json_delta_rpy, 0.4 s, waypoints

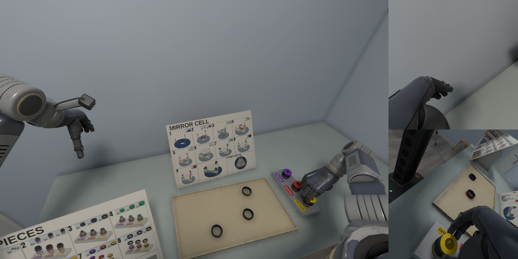R 357 -568 70, 0 1 -100, -9 100 1, 32, tips 15 24 125, 23 72 125, 7 69 125, -10 41 66, -22 40 59. L 568 209 364, 0 0 -100, -100 0 0, 96, tips 15 12 123, 21 -106 124, 4 -106 125, -13 -107 122, -28 -104 102. Base. Camera 117 -22 716, 75 -19 -63, -24 -97 0

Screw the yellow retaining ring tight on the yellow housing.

{"right": {"position": {"x": -0.5, "y": 0.2, "z": -3.4}, "rotation": {"roll": 0.0, "pitch": 0.1, "yaw": -7.0}, "grip": 0.16, "thumb": {"thumb_x": 0.2, "thumb_y": 11.4, "thumb_z": -3.3}, "index": {"index_x": 0.1, "index_y": -5.5, "index_z": -1.1}, "middle": {"middle_x": -0.5, "middle_y": -5.4, "middle_z": -2.3}, "ring": {"ring_x": 0.1, "ring_y": -0.1, "ring_z": -5.2}, "little": {"little_x": 0.6, "little_y": 0.1, "little_z": -4.2}}, "left": {"position": {"x": 0.1, "y": -0.2, "z": 0.0}, "rotation": {"roll": 0.0, "pitch": -0.1, "yaw": 0.0}}}
